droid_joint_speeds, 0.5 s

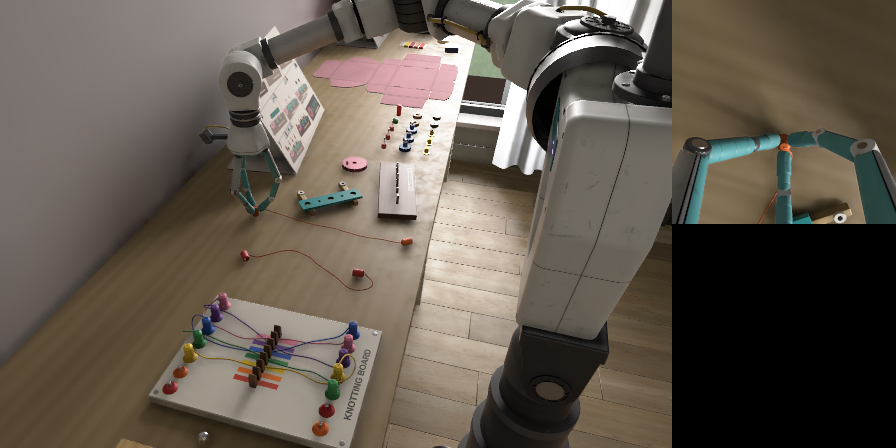R joints 98 47 -117 77 -81 69 -55, 603 -290 23, 0 0 -100, -14 -99 0, 9, tips 0 -11 198, 10 5 199, -9 5 198. Torso joints 339. Base. Camera 114 502 645, 28 -76 -59, -93 -36 1

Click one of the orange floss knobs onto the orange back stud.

[0.03, 0.02, 0.01, 0.03, 0.01, 0.04, 0.04, 0.97, 0.000, 0.008, -0.003, -0.010, -0.005, -0.005, 0.010, -0.005, -0.005, 0.000, 0.000, 0.000, 0.000]
